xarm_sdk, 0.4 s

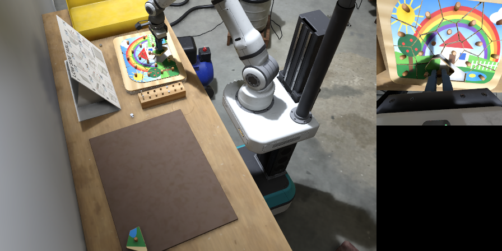R 347 -455 962, 0 0 -100, 12 -99 0, 11. Base. Camera 652 827 2078, -20 -56 -80, -94 34 -1
arm.set_servo_cartesian([347.4, -455.4, 961.5, -180.0, 0.0, 6.8])
arm.set_gripper_position(88)
base.move(0.0, 0.0, 0.0)

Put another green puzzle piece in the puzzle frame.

arm.set_servo_cartesian([346.3, -457.9, 947.6, -180.3, 0.1, 8.5])
arm.set_gripper_position(4)
